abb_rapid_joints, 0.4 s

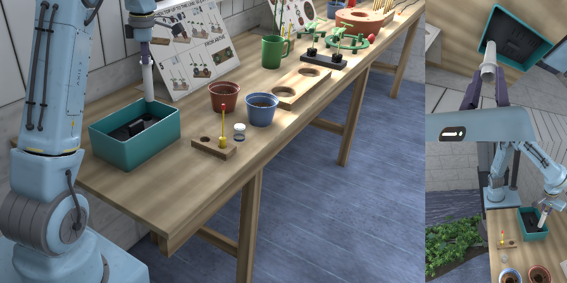R joints -13 21 14 89 -29 84 -126, 517 196 240, -1 0 -100, -77 -64 1, 24. Torso joints 430. Base. Camera -174 -524 626, 68 49 -55, 59 -81 1
MoveAbsJ [-13.4,21.4,13.6,89.0,-29.4,84.0,-126.4], vmax, fine, tool0;
g_MoveTo 24.1;
Set_torso [430.3];
Set_base [0.0,0.0,0.0];

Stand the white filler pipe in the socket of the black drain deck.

MoveAbsJ [-14.6,21.9,14.1,89.0,-28.9,82.9,-124.2], vmax, fine, tool0;
g_MoveTo 14.5;
